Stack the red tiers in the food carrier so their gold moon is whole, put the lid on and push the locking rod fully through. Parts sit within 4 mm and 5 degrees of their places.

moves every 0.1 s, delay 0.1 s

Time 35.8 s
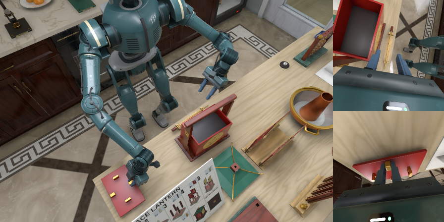C559 R454762308465591477555500417016e420690368 L545717405460587470440500580045e573707486

L544494527501496500500
L544497527501495499500
L543501528501493499500
L543506529502491499500
L542511529502490498500
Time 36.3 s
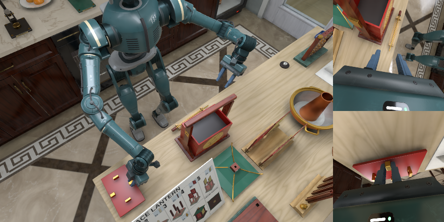C559 R454762308465591477555500417016e420690368 L569716421465588467431499572045e578702505

L538513526502490498500
L533513523502490498500
L524510517502492499500
L515506511501495499500
L507503505
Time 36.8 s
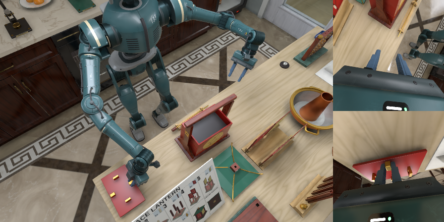C559 R454762308465591477555500417016e420690368 L585722432472589465420499560045e578698518

hold
hold
R500491500
R500480500
R500466500
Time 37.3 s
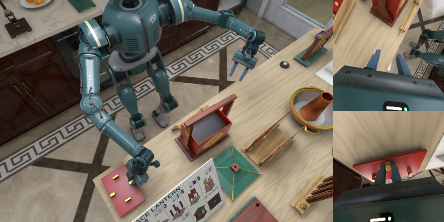C559 R454758308465591477555500417016e418688368 L585722432473589465420499560045e578698519

R501457501
R502457506500496500500 L500500500
R503464512500490500500
R505472518500486501500
R507480521500484501500
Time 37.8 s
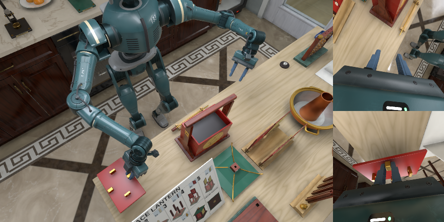C559 R456738313469591472566500425016e409678366 L585722432473589465420499560045e578698519

R508485523500482500500
R508487524500482500500
R508487524500482501500
R508488524501482501500
R508488524501482500500
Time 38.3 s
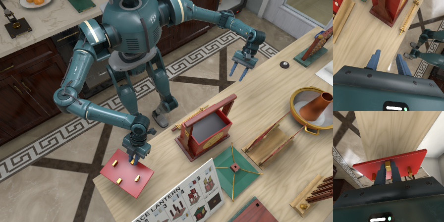C559 R460731326480591463588500452016e399674366 L585722432473589465420499560045e578698519

R508487524500482500500
R508487524500482500500e489491501
R509487524500482500500
R508487525500482500500
R508488525500482501500
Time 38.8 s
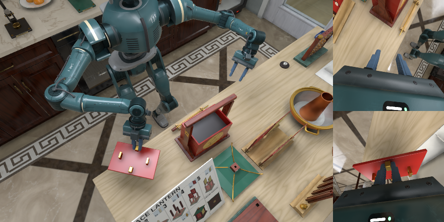C559 R465724339494591459599499485016e393670367 L585722432473589465420499560045e578698519

R508487524499482501500
R509487525499481500500
R509487525500482500500
R508487524500482500500
R508487525500482500500
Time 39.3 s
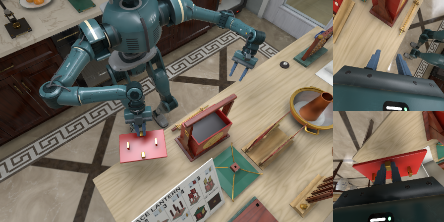C559 R469717353509591459598500521016e390667368 L585722432473589465420499560045e578698519

R509488525500482500500
R511488526500483500500
R514488528500484500500
R523490530500486500500
R532492531499490500500e533491493
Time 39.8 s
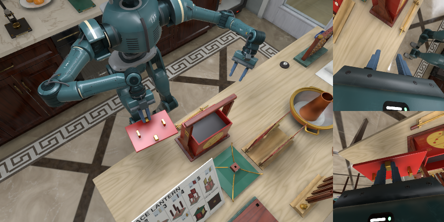C559 R477711368521591464587500550016e393665368 L585722432473589465420499560045e578698519

R539495531499495499500e546491494
R543498529e554493497
R544500527
R545499527
R544499528
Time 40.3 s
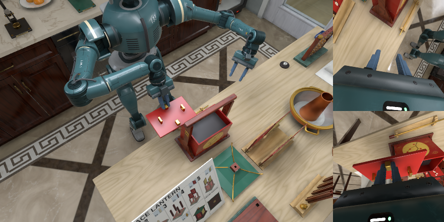C559 R500710384522591464584500554016e422661367 L585722432473590465420499560045e578698519

R544499528
R542499527
R537499523
R526499516
R516499510
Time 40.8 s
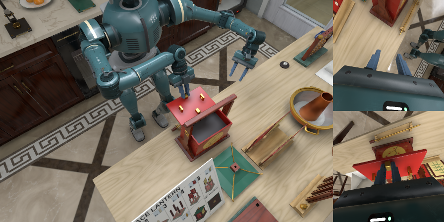C559 R521710397522591465584500554016e446661375 L585722432473589465420499560045e578698519

R507499504
R502499501
hold
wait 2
R503501495499499499500
R508504489498499499500
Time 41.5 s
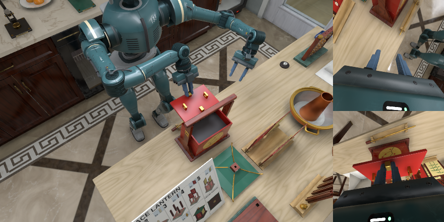C559 R523710398523591465584500554016e448661376 L585722432473589465420499560045e578698519

R512507481
R516510477
R517511474
R517510474
R515508477
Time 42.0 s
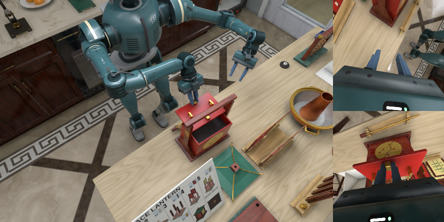C559 R531716387523590464584500554016e450665376 L585722432473589465420499560045e578698519

R513505480
R510502485
R507501490
R503500495
hold
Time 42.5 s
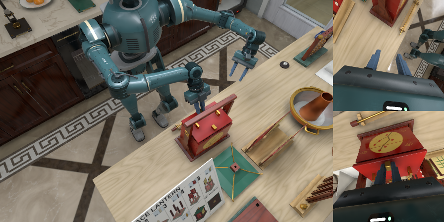C559 R537718378524590464584500555016e451666377 L585722432473589465420499560045e578698519

hold
R500499500
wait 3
R500500500
R501501500
R501502500
R500503500
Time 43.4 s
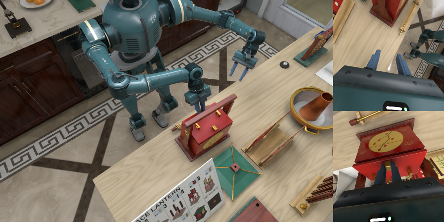C559 R537719378524590464584500554016e452667377 L585722432473589465420499560045e578698519

R500503500
R500503500
hold
hold
hold
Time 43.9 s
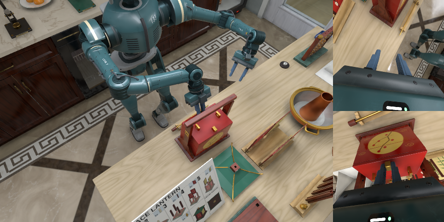C559 R537721378524590464584500554016e452667377 L585722432473589465420499560045e578698519

hold
hold
R500500500500500500522
hold
hold
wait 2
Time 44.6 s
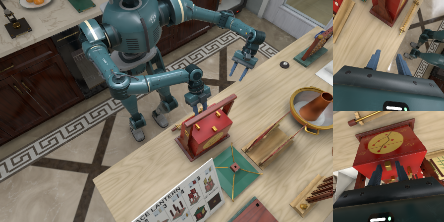C559 R537721378524590464584500554038e452667377 L585722432473589465420499560045e578698519

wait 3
R497493504
R493486509
R489480513501502500500
R485480514503504500500
R482485511506508499500
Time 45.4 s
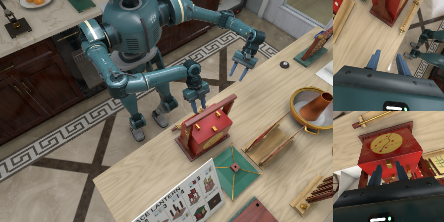C559 R533714382523590464585499553038e449663376 L585722432473589465420499560045e578698519

R480494507509512498500
R480499504511514498500
R480502503511514499500
R481505503511514499500
R482508503511515499500
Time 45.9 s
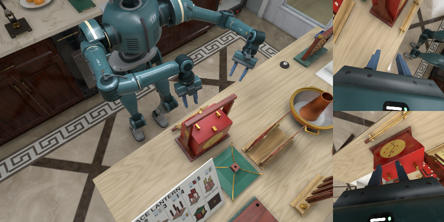C559 R522712385519595476594489531038e441665372 L585722432473589464420499560045e578698519

R483511502511515498500
R485515501511514498496
R486517501511514499500
R487519501511515499500
R488521500511515498500
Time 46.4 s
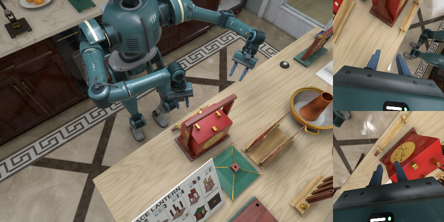C559 R514719386518598491598482500034e432673368 L585722432473589465420499560045e578698519

R488521499510514498500
R489521499510514498500
R490520498511514498500
R491520496511515499500
R491521495511515499500
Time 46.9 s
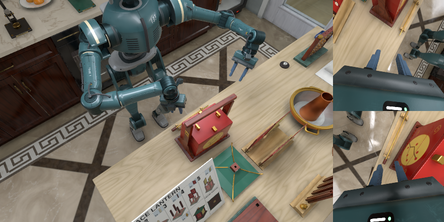C559 R508731385521598506593482469034e422682367 L585722432473589464420499560045e578698519

R492520495511514498500
R493520494510514498500
R494520492510514498500
R494520492511515498500
R494520491511515498500
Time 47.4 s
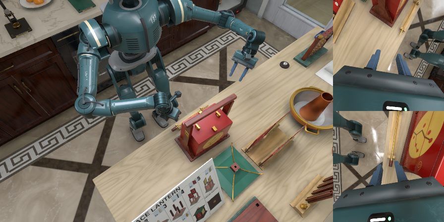C559 R504742381528594519580488442034e413691368 L585722432473589464420499560045e578698519

R495519491510514498500
R496518491510513498500
R496517491509512499500
R497512493506509499500
R499507496504506499500
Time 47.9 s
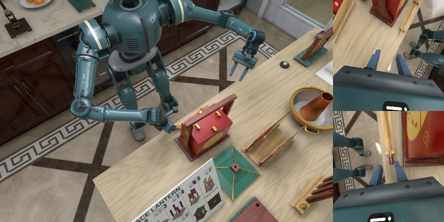C559 R501752376536589529563499422034e407697370 L585722432473589465420499560045e578698519

R500503499
hold
hold
hold
hold
R503507500
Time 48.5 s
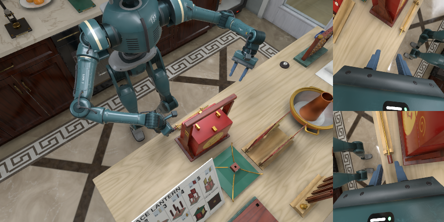C559 R501753376538588529560501420034e406698370 L585722432473589465420499560045e578698519

R506514500
R508520502
R509521504
R508519505
R506513504
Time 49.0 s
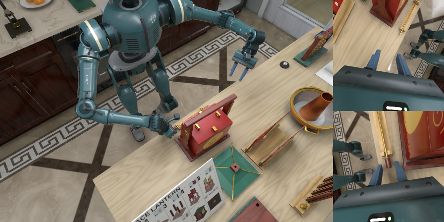C559 R505763377538588530560501420034e411702372 L585722432473589465420499560045e578698519

R503507502
hold
hold
R500500501499500500466
hold
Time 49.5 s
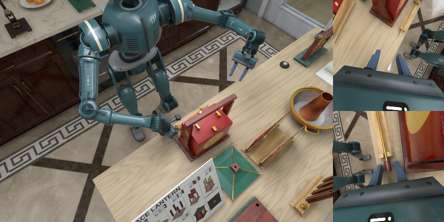C559 R506765378538588529560500420032e412703372 L585722432473589465420499560045e578698519

hold
hold
hold
hold
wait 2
R500491500
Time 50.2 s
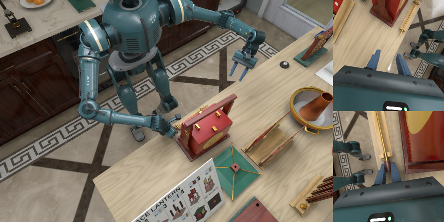C559 R506765378538588529560500420014e412703372 L585722432473589465420499560045e578698519

R500480500
R499468500
R498460500
R494459497
R488462491
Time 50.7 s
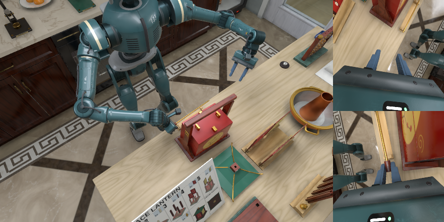C559 R505747377538588528560500420014e409696369 L585722432473589465420499560045e578698519

R477471481501501500500
R468478473
R463485469501501500500
R461488466500502500500
R460489465500502500500
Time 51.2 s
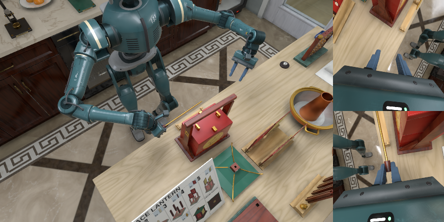C559 R487736363539588528558500419014e394689369 L585722432473589464420499560045e578698519

R461489466
R461489466500502500500
R461490466
R461489466500502500500
R461489466
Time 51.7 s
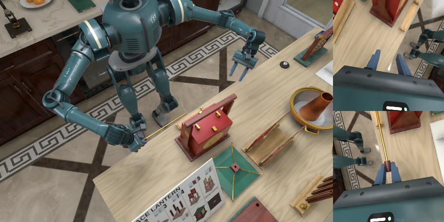C559 R466730344540588527556500417014e382685372 L585722432473589464420499560045e578698519

R463489465500501501500
R469490464500502501500e500489498
R484489463e515492492
R500490462e530495488
R515492465
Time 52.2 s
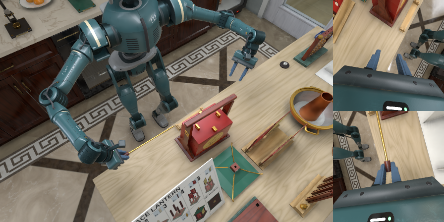C559 R453724324541587527554500416014e386681370 L585722432473589465420500560045e578698519

R524493469
R522495478
R514497487
R507498494
hold
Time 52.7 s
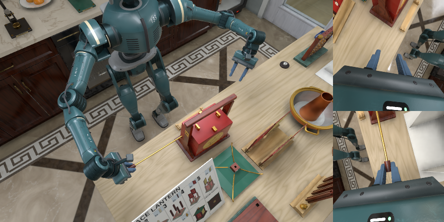C559 R462721314540588526554500416014e405678366 L585722432473589465420500560045e578698519

hold
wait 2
R501500501
R503500502
R504500503
R505500504
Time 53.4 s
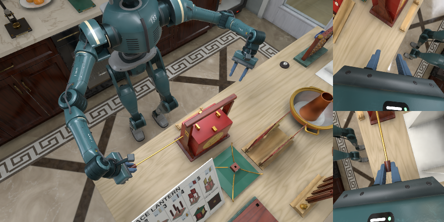C559 R463721315540588526554500416014e404678366 L585722432473589465420499560045e578698519

R505500503
R505499503
R505499504
R505500504500501500500
R504500503
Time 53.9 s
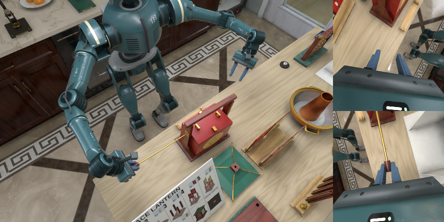C559 R465721316540588526554500416014e404679366 L585722432473589465420499560045e578698519

R504500503
R505500503
R505500503
R504500503
hold
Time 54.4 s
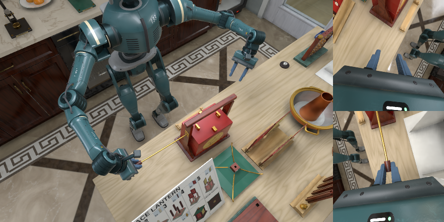C559 R468721318540588526554500416014e404679366 L585722432473589465420499560045e578698519

hold
hold
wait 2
R506499504
R512499509
R520500514
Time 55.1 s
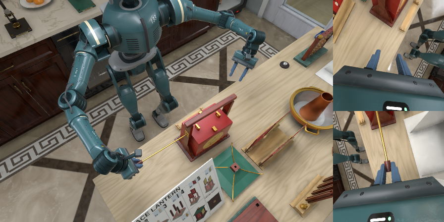C559 R470721319540588526554500416014e404679366 L585722432473589465420499560045e578698519

R525500517
R529500519
R530500519
R531500520
R530500520
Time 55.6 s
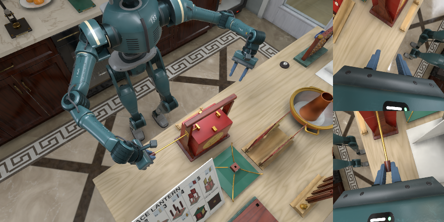C559 R485721329540588526554500416014e408681366 L585722432473589465420499560045e578698519

R530499520
R528499519500499499500
R522500514
R514500509
R506500504
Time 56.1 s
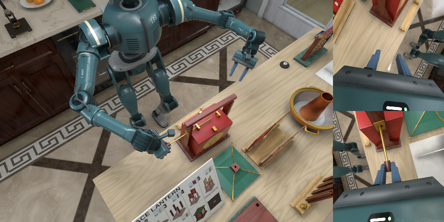C559 R499721339540588526554500416014e415682366 L585722432473589465420499560045e578698519

hold
hold
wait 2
R504500502
R509500505
R515499509
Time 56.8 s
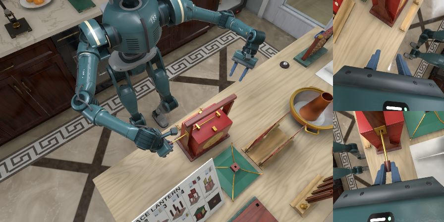C559 R501721340540588526554500416014e416682366 L585722432473589465420499560045e578698519

R519499512
R520500513
R520500512
R516499509
R511499507
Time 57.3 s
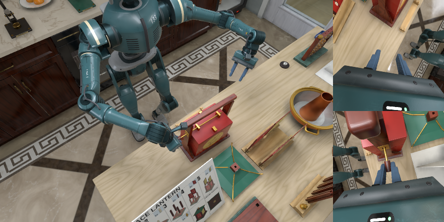C559 R511721346540588526554500416014e424682367 L585722432473589465420499560045e578698519

R508500506
R508500505
R507500505
R506499504
R504500502
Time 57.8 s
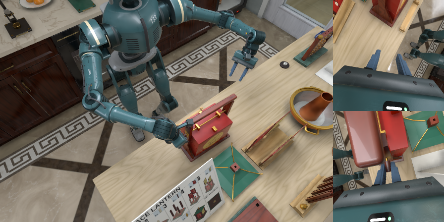C559 R515721349540588526554500416014e426682368 L585722432473589465420499560045e578698519

hold
R500500500
hold
hold
R500500500500500500523
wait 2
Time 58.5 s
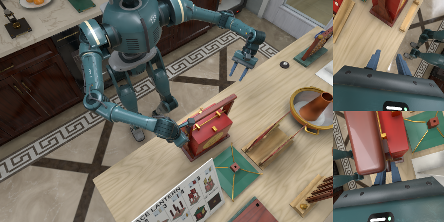C559 R516721349540588526554500416024e427682368 L585722432473589465420499560045e578698519

hold
hold
hold
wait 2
R497493498
R493485496
